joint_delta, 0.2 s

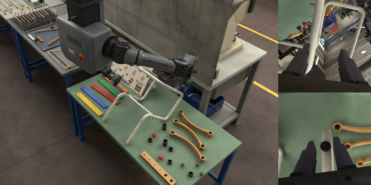R joints 69 54 -91 76 -66 -4 -68, 516 -399 234, 4 8 -100, -4 -100 -8, 36. L joints 19 32 -70 74 -28 38 -37, 311 -9 144, -1 -99 -15, 69 -12 72, 56. Torso joints 534. Base. Camera -913 -1208 1593, 57 49 -66, 67 -74 3

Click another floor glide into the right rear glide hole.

R515546516552466495545503 L499500500501500500500500 B500500500
